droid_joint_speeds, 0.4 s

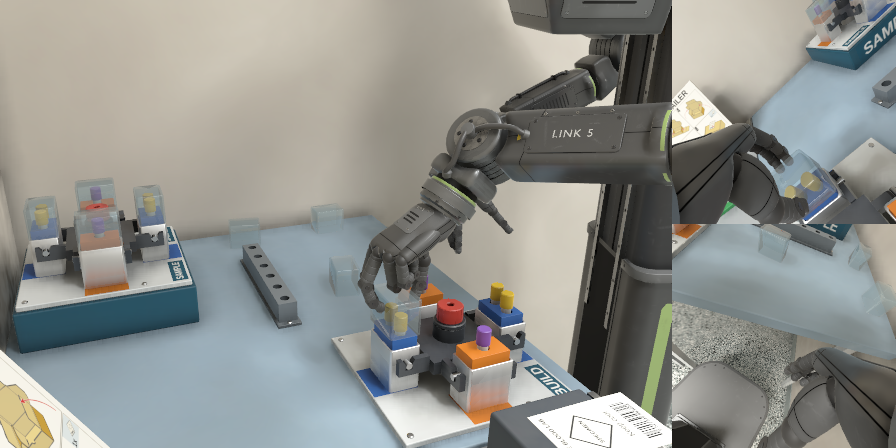R joints -51 12 -14 120 3 -51 22, 118 -128 838, -39 22 -90, 92 1 -39, 81, tips 13 -10 103, 18 89 104, 3 90 105, -11 90 102, -24 88 86. L joints -29 51 -18 129 -7 -65 74, 320 300 940, 2 2 -100, -92 -38 -2, 35, tips 14 -13 104, 20 -61 105, 6 -61 105, -9 -36 47, -18 -35 43. Torso joints 920. Base. Camera 383 956 1287, 1 -93 -36, -100 -1 0

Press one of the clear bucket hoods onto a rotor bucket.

[0.00, 0.00, 0.00, 0.00, 0.00, -0.01, 0.00, 0.00, 0.000, 0.000, 0.000, 0.000, 0.000, 0.000, 0.000, 0.000, 0.000, 0.000, 0.000, 0.000, 0.000, 0.000, 0.000, 0.00, -0.04, -0.02, -0.09, -0.04, 0.07, 0.00, 0.76, 0.000, 0.000, 0.000, 0.000, 0.000, 0.000, 0.000, 0.000, 0.000, 0.000, 0.000, 0.000, 0.000, 0.000, 0.000, 0.000, 0.000, 0.000, 0.000]
